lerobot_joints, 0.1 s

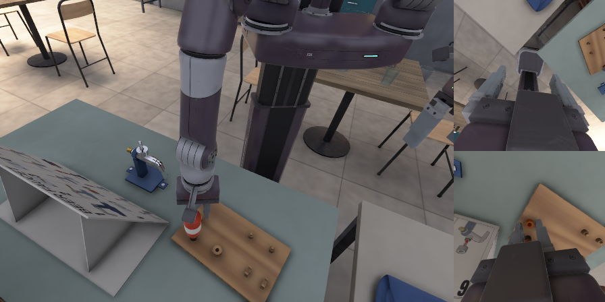R joints 32 60 38 74 2 8 149, 368 -382 45, 0 0 -100, 5 100 0, 28. L joints -17 26 14 111 0 29 17, 406 83 309, 0 0 -100, 0 -100 0, 94. Torso joints 938. Base. Camera 689 -393 583, -70 15 -70, 14 99 7
{"right_j1.pos": 32.2, "right_j2.pos": 60.5, "right_j3.pos": 37.6, "right_j4.pos": 73.9, "right_j5.pos": 1.7, "right_j6.pos": 8.0, "right_j7.pos": 148.7, "right_grip.pos": 30, "left_j1.pos": -16.9, "left_j2.pos": 25.8, "left_j3.pos": 14.3, "left_j4.pos": 110.9, "left_j5.pos": 0.0, "left_j6.pos": 29.0, "left_j7.pos": 16.9, "left_grip.pos": 100, "t1.pos": 937.9, "forward.pos": 0.0, "left.pos": 0.0, "turn_left.pos": 0.0}

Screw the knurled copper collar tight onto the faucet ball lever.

{"right_j1.pos": 32.1, "right_j2.pos": 61.8, "right_j3.pos": 37.0, "right_j4.pos": 73.0, "right_j5.pos": 1.9, "right_j6.pos": 8.2, "right_j7.pos": 155.6, "right_grip.pos": 30, "left_j1.pos": -16.9, "left_j2.pos": 25.8, "left_j3.pos": 14.3, "left_j4.pos": 110.9, "left_j5.pos": 0.0, "left_j6.pos": 29.1, "left_j7.pos": 16.9, "left_grip.pos": 100, "t1.pos": 937.9, "forward.pos": -0.2, "left.pos": 0.0, "turn_left.pos": 0.0}
